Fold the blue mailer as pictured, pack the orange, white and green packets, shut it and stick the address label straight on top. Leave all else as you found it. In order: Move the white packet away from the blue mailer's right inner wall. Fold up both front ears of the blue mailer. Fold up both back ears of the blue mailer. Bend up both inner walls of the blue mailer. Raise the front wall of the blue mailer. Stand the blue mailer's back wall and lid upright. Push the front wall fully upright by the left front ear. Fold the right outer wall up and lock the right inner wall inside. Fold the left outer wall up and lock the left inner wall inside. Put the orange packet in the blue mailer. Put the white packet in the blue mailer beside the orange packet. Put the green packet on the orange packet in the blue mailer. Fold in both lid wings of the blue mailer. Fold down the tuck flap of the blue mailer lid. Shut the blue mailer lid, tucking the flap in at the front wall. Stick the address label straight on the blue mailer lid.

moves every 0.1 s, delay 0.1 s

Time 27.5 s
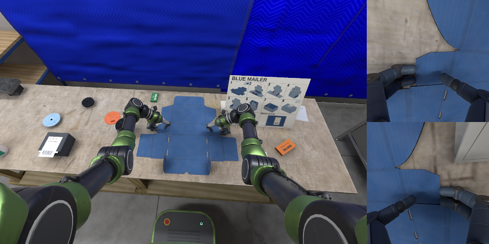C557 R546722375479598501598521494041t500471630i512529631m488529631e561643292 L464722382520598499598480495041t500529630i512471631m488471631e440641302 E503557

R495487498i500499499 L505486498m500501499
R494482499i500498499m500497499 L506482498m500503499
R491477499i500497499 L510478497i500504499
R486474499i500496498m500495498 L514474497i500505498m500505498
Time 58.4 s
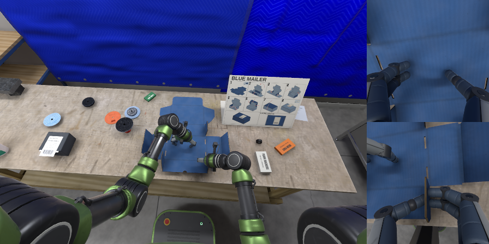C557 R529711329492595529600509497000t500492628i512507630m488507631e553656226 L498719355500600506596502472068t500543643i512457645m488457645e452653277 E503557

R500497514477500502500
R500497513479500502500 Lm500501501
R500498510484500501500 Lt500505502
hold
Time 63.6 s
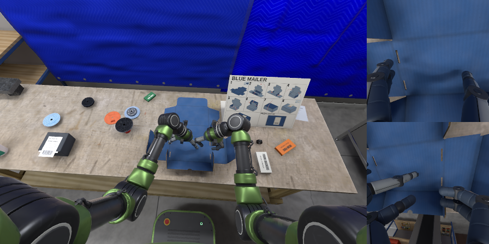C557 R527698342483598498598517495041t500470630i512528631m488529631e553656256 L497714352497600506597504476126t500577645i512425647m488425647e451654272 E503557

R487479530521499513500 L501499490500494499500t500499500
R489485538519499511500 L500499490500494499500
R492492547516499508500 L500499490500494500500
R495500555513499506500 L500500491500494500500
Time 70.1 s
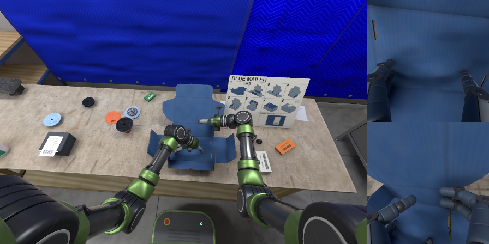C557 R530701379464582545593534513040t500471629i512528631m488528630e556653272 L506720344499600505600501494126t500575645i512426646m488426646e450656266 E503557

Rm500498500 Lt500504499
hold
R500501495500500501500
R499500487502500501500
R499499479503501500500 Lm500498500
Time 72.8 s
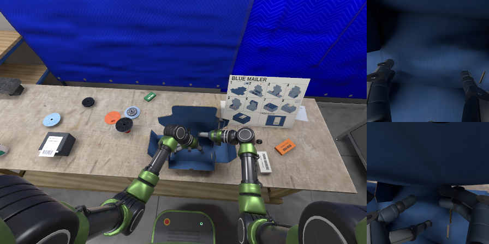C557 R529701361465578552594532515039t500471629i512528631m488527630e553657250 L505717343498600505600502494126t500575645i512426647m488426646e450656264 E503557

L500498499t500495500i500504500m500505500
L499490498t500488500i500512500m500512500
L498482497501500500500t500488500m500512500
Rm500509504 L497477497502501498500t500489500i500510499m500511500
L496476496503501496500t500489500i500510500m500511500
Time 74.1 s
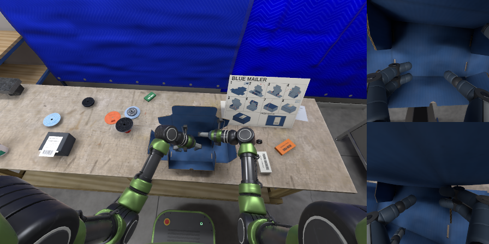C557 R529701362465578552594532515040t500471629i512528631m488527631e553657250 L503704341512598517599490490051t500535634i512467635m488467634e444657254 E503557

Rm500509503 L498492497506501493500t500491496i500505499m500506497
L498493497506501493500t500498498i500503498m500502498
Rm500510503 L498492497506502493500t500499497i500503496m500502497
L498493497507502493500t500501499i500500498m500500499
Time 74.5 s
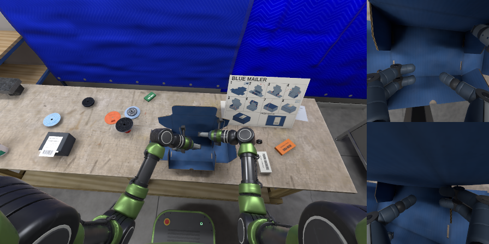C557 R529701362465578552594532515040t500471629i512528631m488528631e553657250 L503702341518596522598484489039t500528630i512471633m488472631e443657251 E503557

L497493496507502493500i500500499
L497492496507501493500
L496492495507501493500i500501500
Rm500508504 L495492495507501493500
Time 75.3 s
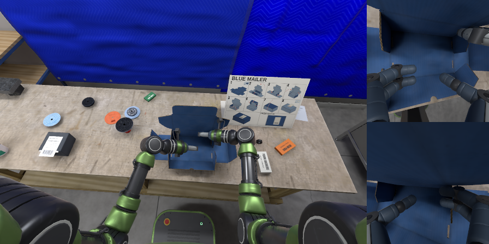C557 R529701362465578552594532516040t500471629i512528631m488529631e554657250 L501697338533588535594472482040t500529629i512472631m488472630e439657240 E503557

L484490486508502496500
L482490485509502496500
L481489485509502496500
L482490485508502496500
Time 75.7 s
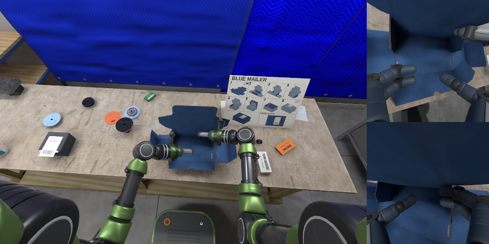C557 R529701362465578552594531516040t500471629i512528631m488529631e554657250 L496694335538582542592469477040t500529629i512472631m488472630e438656232 E503557

Rm500506503 L487492489506501497500
hold
hold
hold
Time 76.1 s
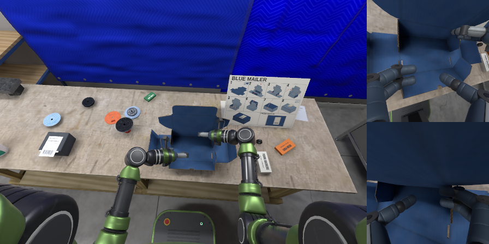C557 R529701362465578552594531516040t500471629i512528631m488529631e554657250 L491691331542577547591467473040t500529629i512472631m488472630e438654225 E503557

hold
Rm500506503
hold
hold
L500501501
Rm500505503
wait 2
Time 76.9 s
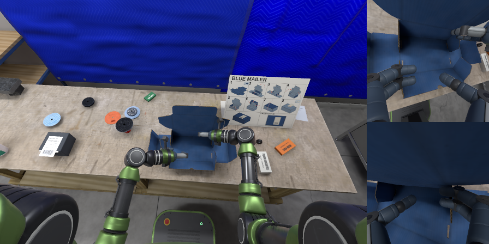C557 R529701362465578552594531516040t500471629i512528631m488528631e553657250 L491691331542577547591467473040t500529629i512472631m488472630e438654225 E503557

hold
L499506498
L497513496
L496519494
L496520495499499500500
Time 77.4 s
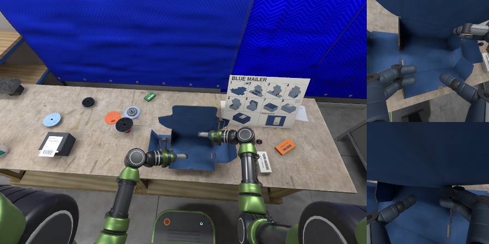C557 R529701362465578552594531516040t500471629i512528631m488528631e553657250 L490694331542577547591467473040t500529629i512472631m488472630e439654224 E503557

L498516504494499500500
L500510515489499500500
L501505524485500501500
L501506529482500501500m500498502
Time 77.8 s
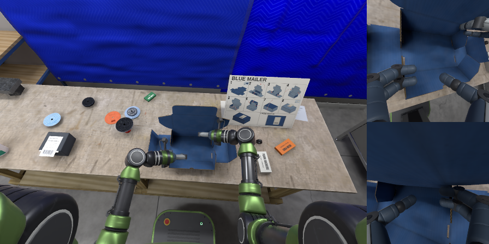C557 R529701362465578552594531516040t500471629i512528631m488528631e554657251 L490698332541580543591466476039t500529629i512472631m488475629e439654226 E503557

Rm500505502 L501508530481500501500m500496503
L501510530481500500500
L501512529481500500500m500493504
L501514528481500500500
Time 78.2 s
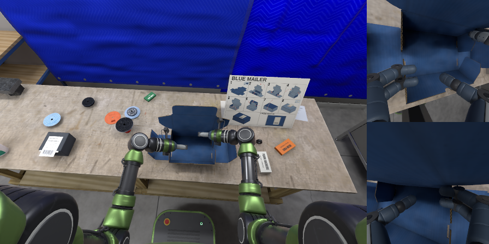C557 R529701362465578552594531516040t500471629i512528631m488528631e553657250 L490699341540588527592464483038t500529629i512472631m488476628e441657241 E503557

L502517526481500500500m500492505
L502519523482500500500m500492504
L502520519486500502500
L501520513490499505500m500494503
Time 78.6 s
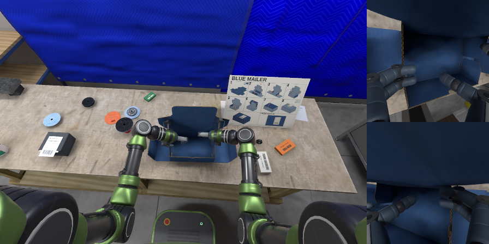C557 R529701362465578552594532515040t500471629i512528631m488527630e553657250 L491704349538592508592462491040t500529629i512472631m488471631e444657261 E503557

L501516507494499505500m500495502
hold
Rm500506503 Li500498501
Li500497502
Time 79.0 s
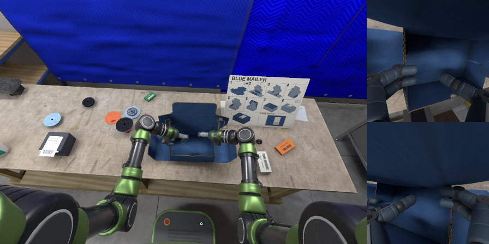C557 R529701362465578552594532516040t500471629i512528631m488528631e553657251 L491706352533594504594467493039t500529629i512474629m488473631e444656266 E503557

hold
Li500496503
R500504497498500501500m500506503
R505492488494501500500 Li500495503
R512480476488501498500 Li500494503
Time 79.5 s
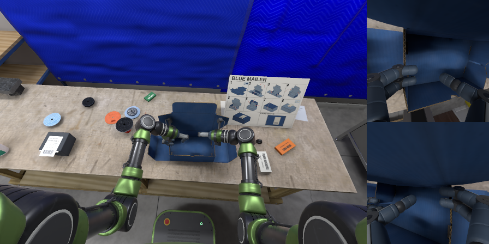C557 R529701362465578552594532516040t500471629i512528631m488528631e553657251 L491706352532595504595468493039t500529629i512475629m488473630e444656266 E503557

R525475467481502495500 Li500494504
R536476462475502493500m500497499 L500510498i500493504
R545482460471503491500m500495498
R551487461470503490500m500495497 Li500492504
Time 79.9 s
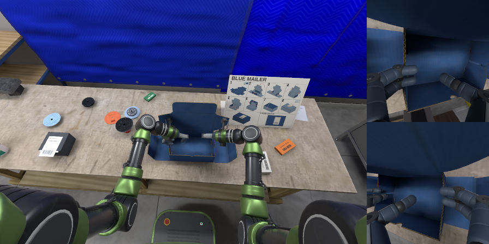C557 R536695351470588536595529508042t500471629i512528631m488532633e553657249 L491706352532595505595468493039t500529629i512474629m488472631e444656265 E503557

R558495468475503490500 Lm500495503
R564503476482502491500m500499499 Li500492504
R568511485490502492500
R570516492496501493500 Li500492505m500496503
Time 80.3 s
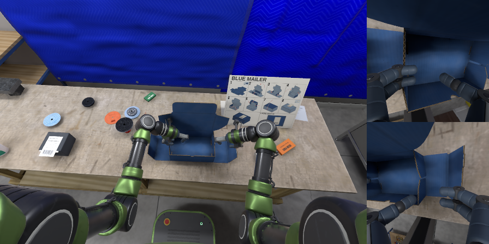C557 R551693341478596516598522499040t500471629i512528631m488528631e555657252 L491706352532595505595469493040t500529629i512473630m488471631e444656265 E503557

R571520496500501494500
R566522498501500495500 Li500492505
R540527499500500497500 Lm500497502
R509532500497500500500 Li500492504
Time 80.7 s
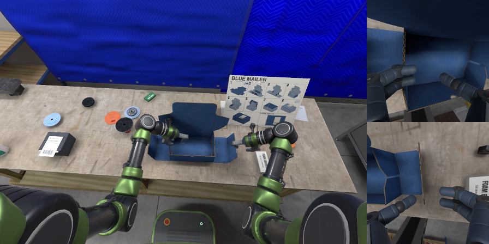C557 R575699339485598514599516498040t500471629i512528631m488528631e560656257 L490705352532595505595469493040t500529629i512473631m488471632e444656265 E503557

R482535501495500503500
R467534501494499506500
R461530501493499506500 Li500492504m500498501
R458527501493499506500
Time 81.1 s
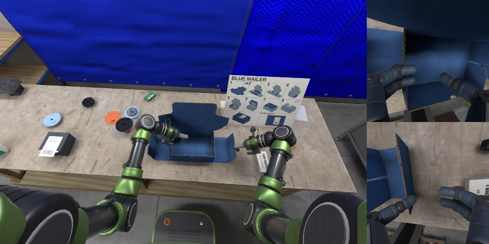C557 R571710339481598509598519497040t500471629i512528631m488528631e559656258 L490705352531595505595469493040t500529629i512472631m488471632e444656265 E503557

R459523501494500504500
R462522501495500503500 Lm500499501
R471522501496500501500
R480523501
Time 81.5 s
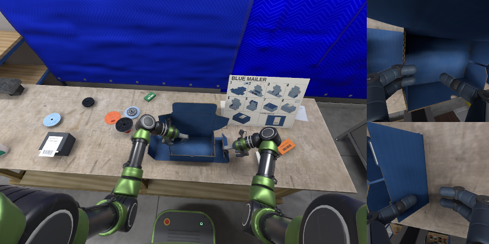C557 R559717339477597502597523497039t500472629i512528631m488528631e558656258 L490705352531595505595469493040t500529629i512473631m488471631e444656265 E503557

R487518501499500499500t500498501 Li500491504m500499501
R490511501
R490505501
R491502500
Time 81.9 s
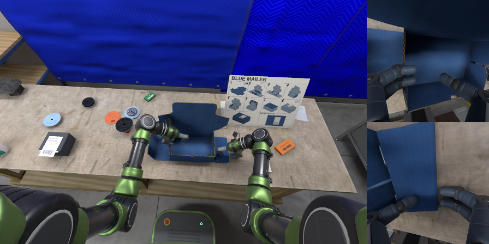C557 R555722339477597501597523496038t500472629i512528631m488528631e557656259 L490705352531595505595469493040t500529629i512472631m488472631e444656265 E503557

R493498500501500503500t500497502
R496493500502500506500 Lm500499500
R498490500503500510500t500497502
R500487500503500512500t500497501i500498499
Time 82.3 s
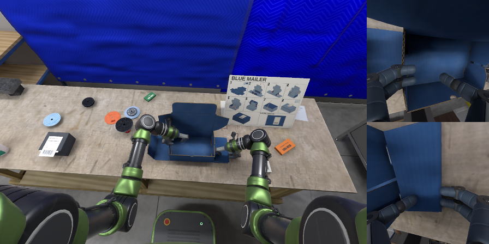C557 R553721339474596502596526497042t500471630i512530631m488530631e557656258 L490705352532595505595469493040t500529629i512472631m488472630e444656265 E503557

R500484501503500516500i500497499
R500481501503499521500m500497500
R499478501503499525500m500497499 Li500492505
R497475500503499526500t500500499i500496498
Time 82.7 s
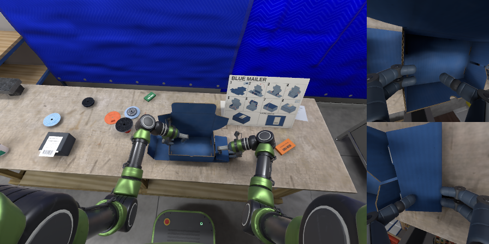C557 R553717339460592504592540497044t500469630i512530631m488530631e558656259 L490705352532595505595469493040t500529629i512472630m488472630e444656265 E503557

R494472501503499526500t500501499m500496499 Lm500498502
R490471500503499524500i500497498m500498499
R484472501503499520500t500504498i500497499m500498499 Li500494504
R478473501503499515500t500507498i500495499m500496499
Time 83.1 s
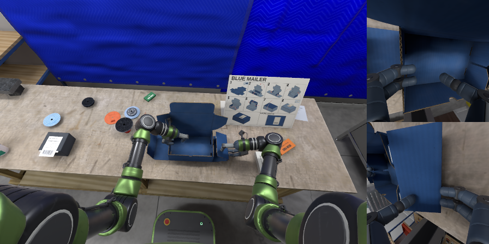C557 R551708339435576507576565500042t500469630i512529630m488528630e561655262 L490705352531595505595469493040t500529629i512471632m488474630e444656265 E503557

R470478501503499506500t500508497i500495499m500495499 Lm500496502
R465484501503500497500t500504499m500497500
R462492501503501486500t500496502i500502501m500503502 Li500494503
R464498500502502479500 Li500494503m500495503
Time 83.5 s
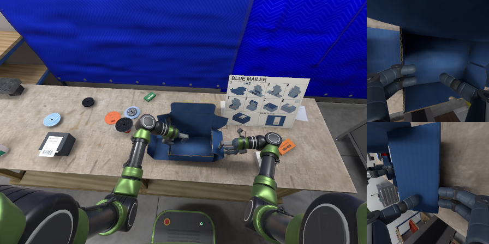C557 R542702340431572509572569503031t500477627i512525629m488524629e558656258 L490705352531595505595469493039t500529629i512472632m488474630e444656265 E503557

R474500500502502481500 Li500494503
R484501500
Rm500503501 Lm500495503
Li500495503m500494503
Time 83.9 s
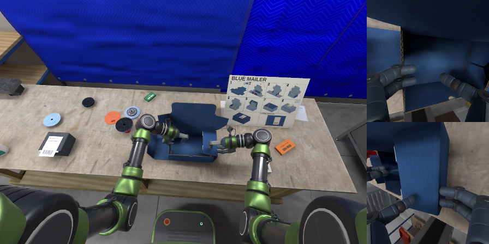C557 R535702340445583511584555502040t500471630i512529631m488528631e555657252 L491705352531595505595469493040t500529629i512472632m488473630e444656266 E503557

Ri500499500 Li500495502
Rm500499500
hold
hold
Ri500498500 Lm500494503
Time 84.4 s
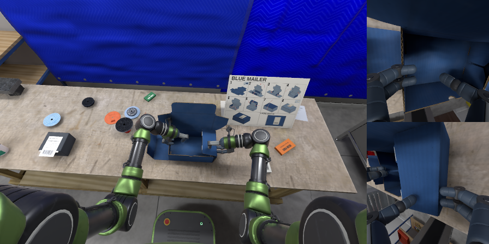C557 R535702340446583511584554502040t500471630i512529631m488528631e555657252 L490705352532595505595469493040t500529629i512472631m488473631e444656265 E503557

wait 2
R495507506506502490500
R491514513512505481500
R490519519517507474500
R493522523519508473500
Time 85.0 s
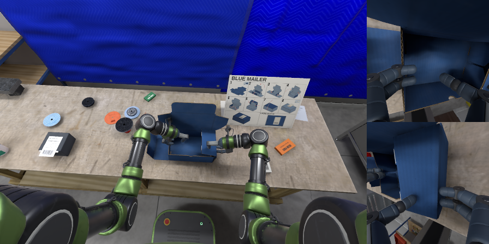C557 R534703341452586516588548503039t500471630i512528631m488528631e554657250 L490705352532595505595469493040t500529629i512472631m488472631e444656265 E503557

R496523525520508475500
R499525526519508478500
R500525527519507481500
R501525525518507484500
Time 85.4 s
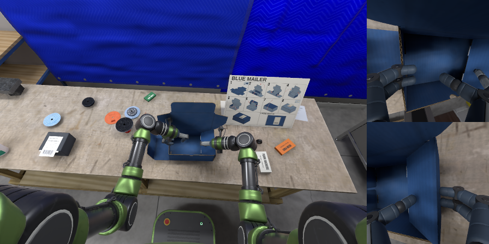C557 R534711350481590539598519501039t500471630i512527630m488528631e552657244 L491705352532595505595469493040t500529629i512472631m488471631e444656266 E503557

R501518519513505489500i500501500 Lm500496502
R501512511508503494500t500499500
hold
hold
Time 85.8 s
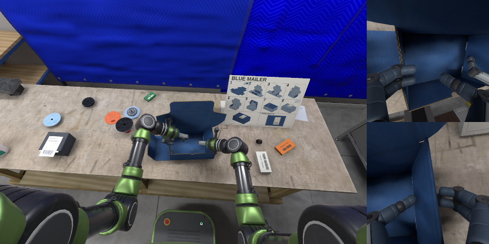C557 R534716356494586551600508498039t500471629i512528630m488528631e552657242 L491705352532595505595469493040t500529629i512472631m488471631e444656266 E503557

Li500495502m500497502
Rt500499501
R499501502500499500500i500496500m500496500
R498501512503495500500i500495500m500495500
R497501522505490500500i500495500m500495500
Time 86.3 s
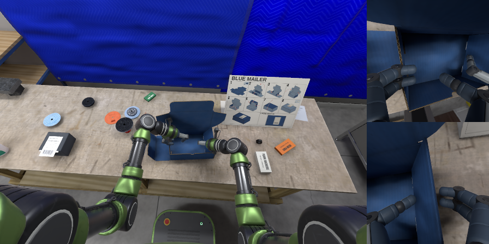C557 R534717357494585552600508499039t500470629i512526630m488526631e552657243 L491705352532595505595469493040t500529629i512472631m488472631e444656266 E503557

R498501522505491500500i500495500m500495500 Lm500497502
R501502515i500495500m500499500
R502502507i500495500
R503502502i500500499m500499500
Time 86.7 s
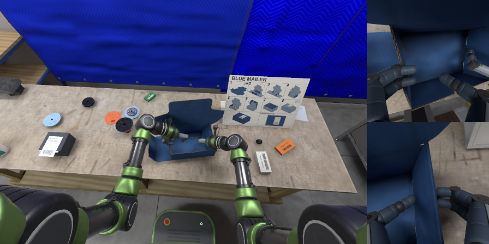C557 R534717362489583555599508508035t500470630i512521631m488523631e553657248 L490706352532595505595469493040t500529629i512472630m488472631e444656265 E503557

R503502501t500510496i500496498m500493497 Lm500497503
Rt500518491i500490495m500487494 Li500495503
R502501501t500524486i500485493m500483492
Rt500520488m500486494 Lm500497502
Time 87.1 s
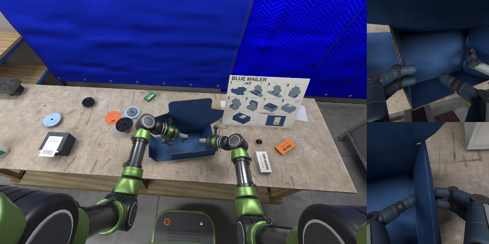C557 R535718362490583555599507508025t500475628i512517628m488519629e553657249 L491706352532595505595469493040t500529629i512472631m488472631e444656265 E503557

Rt500519489i500486494m500485494
Rt500516491i500486494m500485494
Ri500486494m500485494
Rt500514491i500485494m500484494
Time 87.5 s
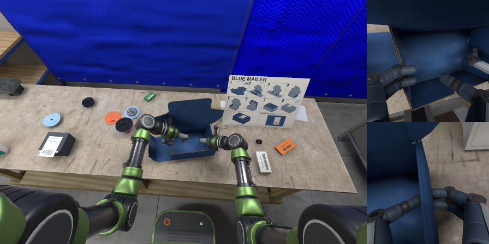C557 R535718363491583555600506507014t500483626i512513627m488515628e552657248 L490705352531595505595469493040t500529629i512473631m488473631e444656265 E503557

Rt500514491 Li500494503
Rt500513491i500488495m500487495
R498502499501498502500t500509494i500493497m500492497
R499507499502499502500t500503497i500500501m500499501
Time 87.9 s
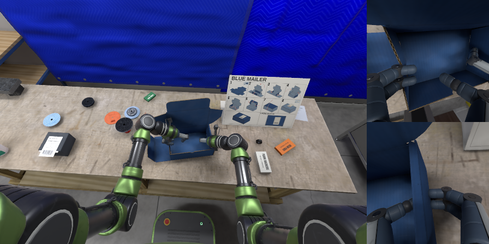C557 R535718363491583555600506507005t500485626i512507626m488509626e553657249 L490706352531595505595469493040t500529629i512472631m488473631e444656265 E503557

R499511499503501499500t500500499i500502502m500501502
R499512500504504495500t500499500i500503503m500502503
R499512499504506492500t500502500i500499502m500499502
R499513499504508490500i500499501 Lm500496503
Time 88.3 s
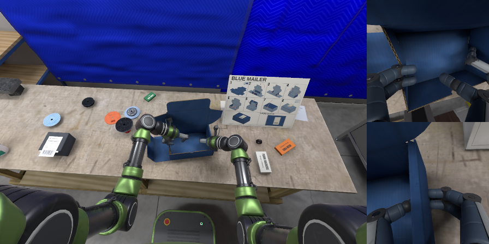C557 R535720363492582557600505507008t500484627i512508627m488509628e552657249 L490706352531595505595469493040t500529629i512472631m488473631e444656266 E503557

R499513499504508490500t500503500
R499514500505508490500i500500501m500499500
Rt500504499i500501501m500501500 Lm500496502
Li500496502
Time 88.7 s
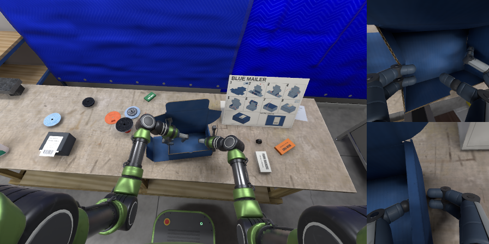C557 R535720363500582557600498502011t500480628i512508629m488508629e552657248 L491706353532595505595469492041t500529629i512471632m488472631e444656267 E503557

Rt500505499 Li500497501
hold
Li500498501
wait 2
Li500499501
R500512501504505495500t500509497i500497499m500497499
R500509500502505495500t500516492i500492496m500492496
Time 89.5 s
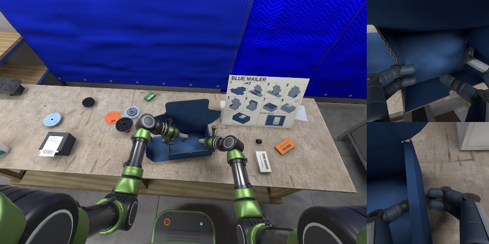C557 R535719363501582557600498502012t500479628i512508629m488509629e552657248 L490706353532595505595469492040t500529629i512471631m488473631e444656267 E503557

R501505501501504496500t500522486i500488492m500488492 Li500499501
R502502501500503497500 Lm500495502
R504500502500503497500t500521487i500493496m500492496 Li500498501
hold
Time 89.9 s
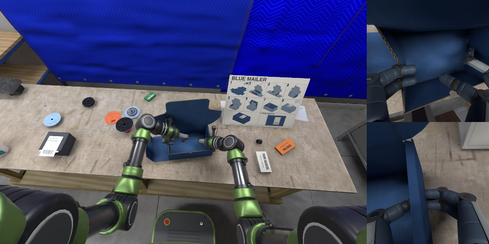C557 R535719362500583555600498503004t500482627i512502626m488504626e553657248 L491706352532595504595469492039t500529629i512473631m488473630e444656266 E503557

R505500502 Li500497501
R504500501m500492495
R504502501502503498500 Lm500495503
R503507501504503498500 Li500496501
